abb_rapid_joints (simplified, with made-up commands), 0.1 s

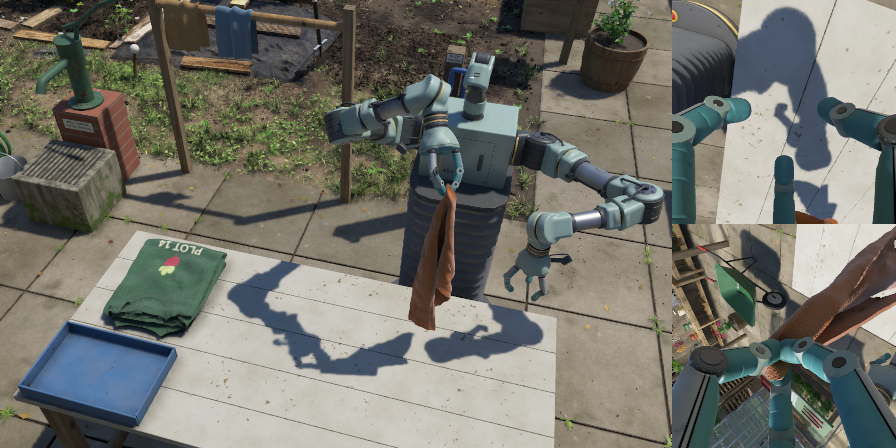R joints 120 22 -65 94 -134 114 58, 533 -25 581, 67 31 -67, -73 45 -52, 0, tips 0 -10 144, 4 -1 145, -10 2 146. L joints 105 51 -103 118 -114 101 80, 432 238 198, 0 0 -100, 71 71 0, 60, tips 0 38 147, 33 -19 146, -33 -19 147. Torso joints 379. Base. Camera 1702 23 1523, -71 -19 -68, -27 96 1
T_ROB_R: MoveAbsJ [119.6,22.3,-64.6,94.3,-134.2,113.9,58.3], v10, fine, tool0;
T_ROB_R: g_MoveTo 0.0;
T_ROB_R: Set_thumb [0.0,-9.6,144.0];
T_ROB_R: Set_index [3.9,-0.7,144.9];
T_ROB_R: Set_middle [-10.0,2.3,146.5];
T_ROB_L: MoveAbsJ [104.9,50.5,-103.4,118.5,-113.8,100.8,80.5], v10, fine, tool0;
T_ROB_L: g_MoveTo 59.9;
T_ROB_L: Set_thumb [0.0,38.2,146.6];
T_ROB_L: Set_index [32.6,-19.0,146.3];
T_ROB_L: Set_middle [-33.0,-18.9,146.6];
Set_torso [379.0];
Set_base [0.0,0.0,0.0];

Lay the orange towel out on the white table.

T_ROB_R: MoveAbsJ [119.2,19.5,-65.3,90.5,-135.1,112.3,57.8], v200, fine, tool0;
T_ROB_R: g_MoveTo 41.4;
T_ROB_R: Set_thumb [0.0,16.4,124.9];
T_ROB_R: Set_index [-30.9,-17.7,109.1];
T_ROB_R: Set_middle [29.9,-16.8,107.8];
T_ROB_L: MoveAbsJ [104.9,50.5,-103.4,118.4,-113.8,100.7,80.4], v80, fine, tool0;
T_ROB_L: Set_thumb [0.0,38.3,146.6];
T_ROB_L: Set_index [32.6,-19.2,146.2];
T_ROB_L: Set_middle [-33.1,-18.9,146.5];
Set_base [-9.4,-10.7,0.0];
